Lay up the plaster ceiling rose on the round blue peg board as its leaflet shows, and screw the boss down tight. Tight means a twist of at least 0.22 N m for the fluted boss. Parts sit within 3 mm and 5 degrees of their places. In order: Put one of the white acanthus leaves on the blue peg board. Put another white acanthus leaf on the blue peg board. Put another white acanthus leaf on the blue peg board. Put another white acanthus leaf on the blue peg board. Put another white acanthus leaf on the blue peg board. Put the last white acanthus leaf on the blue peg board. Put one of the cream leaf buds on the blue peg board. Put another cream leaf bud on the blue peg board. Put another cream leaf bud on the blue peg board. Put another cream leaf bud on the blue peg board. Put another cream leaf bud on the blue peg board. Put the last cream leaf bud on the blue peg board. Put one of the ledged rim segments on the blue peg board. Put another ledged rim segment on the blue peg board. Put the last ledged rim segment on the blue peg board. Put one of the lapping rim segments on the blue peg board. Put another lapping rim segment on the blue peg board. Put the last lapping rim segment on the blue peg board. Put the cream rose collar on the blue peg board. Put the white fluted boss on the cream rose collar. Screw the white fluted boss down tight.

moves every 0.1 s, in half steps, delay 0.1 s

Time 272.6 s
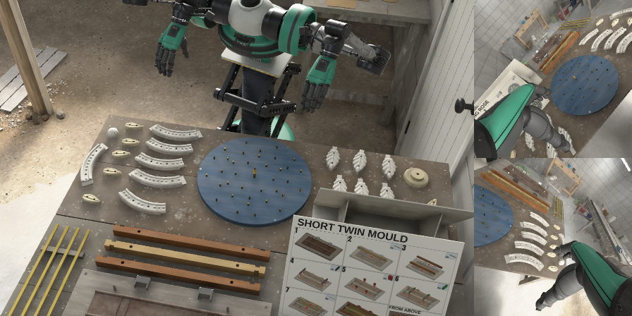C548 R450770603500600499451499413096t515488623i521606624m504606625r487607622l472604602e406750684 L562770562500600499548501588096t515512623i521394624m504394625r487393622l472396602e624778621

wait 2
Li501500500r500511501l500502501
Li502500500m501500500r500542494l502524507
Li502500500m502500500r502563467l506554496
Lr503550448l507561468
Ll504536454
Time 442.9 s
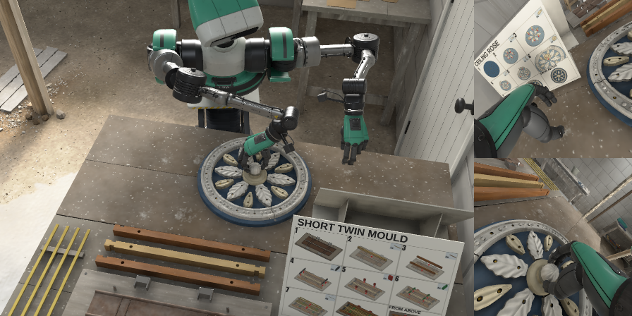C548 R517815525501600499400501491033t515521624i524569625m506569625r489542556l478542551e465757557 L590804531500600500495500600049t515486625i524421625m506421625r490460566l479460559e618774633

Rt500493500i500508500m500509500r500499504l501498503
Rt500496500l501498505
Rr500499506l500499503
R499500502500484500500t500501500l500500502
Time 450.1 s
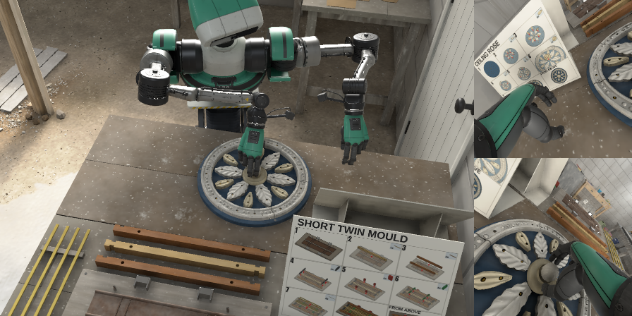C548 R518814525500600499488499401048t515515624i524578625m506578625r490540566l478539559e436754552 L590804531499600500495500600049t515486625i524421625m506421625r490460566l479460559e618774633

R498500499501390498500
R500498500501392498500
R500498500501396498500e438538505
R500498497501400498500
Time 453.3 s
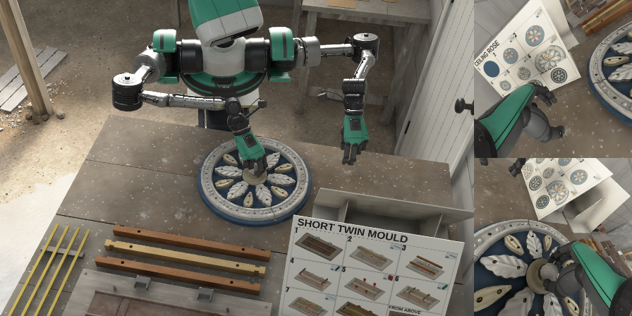C548 R517815524501600500547500412030t515524624i524569625m506568625r490541557l478541551e419759552 L590804531500600500495500600049t515486625i524421625m506421625r490460566l479460559e618774633

R499504502500614503500
R499504502500614503500e610482507
R499502502499614502500
R502502501499614502500
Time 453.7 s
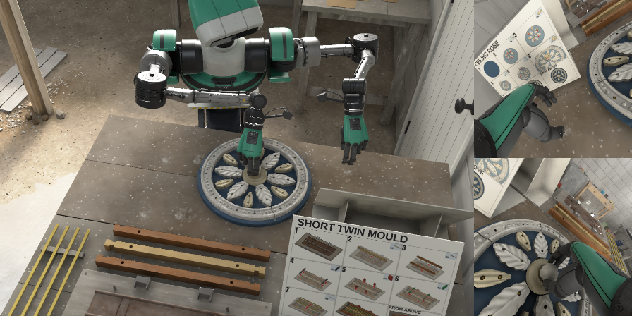C548 R517815525502600500472501404030t515524624i524569625m506568625r490543556l478542551e438756551 L590804531500600500495500600049t515486625i524421625m506421625r490460566l479460559e618774633

R502502501500612503500
R502502501502610501500t501517496i499492498m500490497e588522518
R502502501502600501500t501507499i500497500m500496499e576496527
R502502501499586502500t501500500i500501500m500501500e563480532
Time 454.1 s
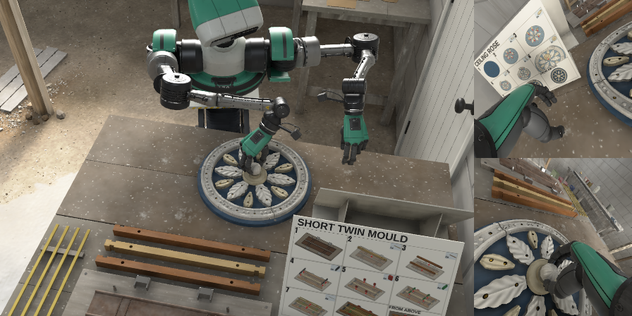C548 R517815525502600500413501451030t515523624i524569625m506568625r490543556l478542551e456759553 L590804531500600500495500600049t515486625i524421625m506421625r490460566l479460559e618774633

R502500501500556500500t501499500i500501500
Rt501498500i500502500m500501500
Rt501498500i500502500m500501500
R500500500500500500500t500496500i500504500m500504500
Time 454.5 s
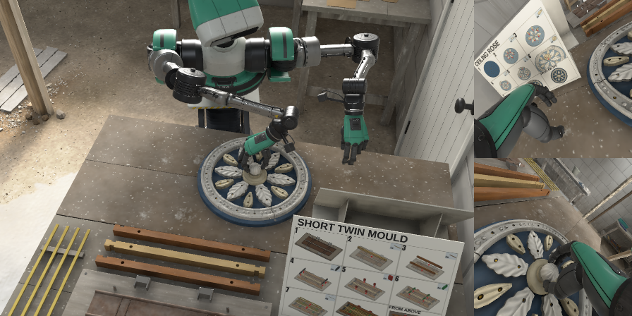C548 R518815525501600499400501491034t515521624i524571625m506570626r490543556l478542551e465757557 L590804531500600500495500600049t515486625i524421625m506421625r490460566l479460559e618774633

Rt500494500i500507500m500509499r500497503l500499501
Rm500507500r500498506l501498505
Rr500499505l500498504
R499500502500492500500t500499500r500500503l500499503
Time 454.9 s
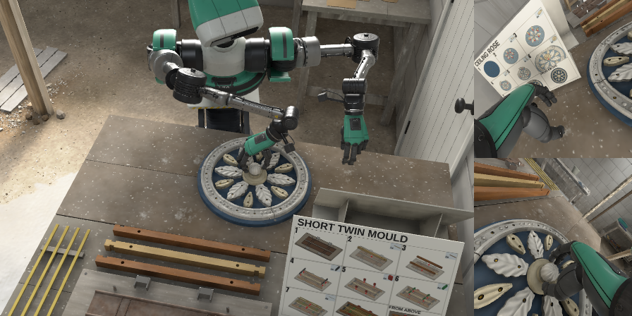C548 R518815525501600499400501491046t515516624i524577625m506578625r490540559l478540553e465758557 L590804531500600500495500600049t515486625i524421625m506421625r490460566l479460559e618774633

R499500502500470500500r500500502l501499503e486496492
R500500500500444500500r500500502l501499503e464500484
R500500500500416500500r500500502e440510474
R499498502500398500500r500500502l500500502
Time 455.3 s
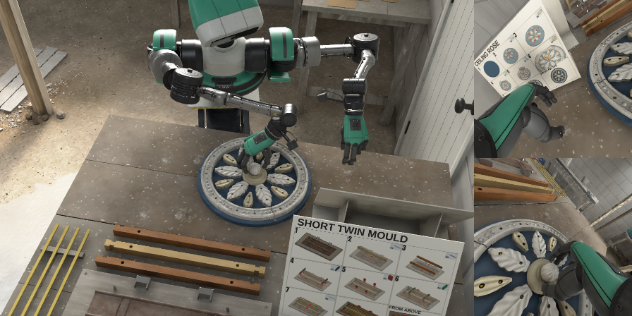C548 R518815525501600499404501472048t515515624i524578625m506579625r490540563l479539557e462757556 L590804531499600500495500600049t515486625i524421625m506421625r490460566l479460559e618774633

R499498502500392500500r500500502
R499498502498390499500r500500502
R500500500498390499500
R499500502500390500500e403488495
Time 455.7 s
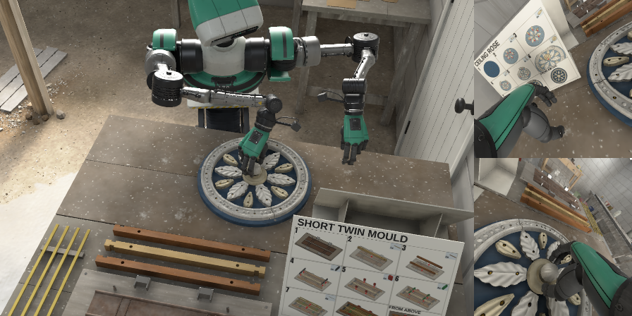C548 R518815525501600500448500415048t515515624i524578625m506579626r490540565l479539559e446756552 L590804531499600500495500600049t515486625i524421625m506421625r490460566l479460559e618774633

R497498500500390500500
R497498500500390500500
R498500499501390498500e402526504
R500500500501392498500
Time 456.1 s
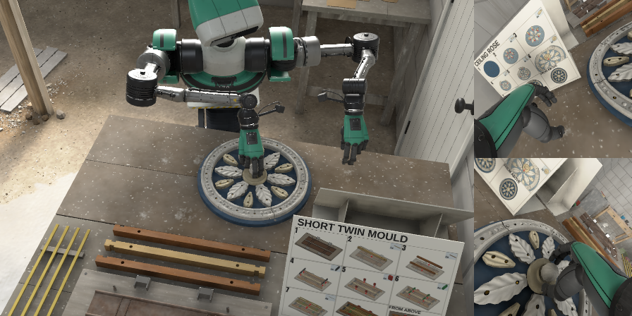C548 R518815525500600499522499402048t515515624i524578625m506579626r490540566l479539559e426756552 L590804531499600500495500600049t515486625i524421625m506421625r490460566l479460559e618774633

R498498499501396498500
R500498497501398498500
R500500497501402498500e474542499
R501500496501404498500
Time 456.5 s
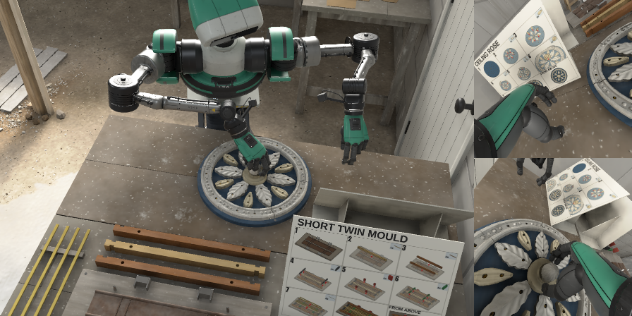C548 R517815525500600499582500443048t515515624i524578625m506579626r490540566l479539559e413763553 L590804531500600500495500600049t515486625i524421625m506421625r490460566l479460559e618774633

R502498497501400498500e519572487
R501498498501394498500t500502500i500498500m500498500
R500502500503390500500t500505500i500495500m500495500
R501502498502390501500m500495500
